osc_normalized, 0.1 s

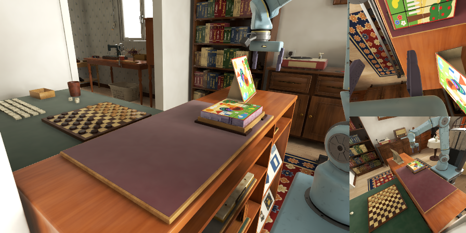R 395 -222 211, 1 0 -100, 100 2 1, 72. Base. Camera 125 609 309, 58 -74 -34, -78 -62 0

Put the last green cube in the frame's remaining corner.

done
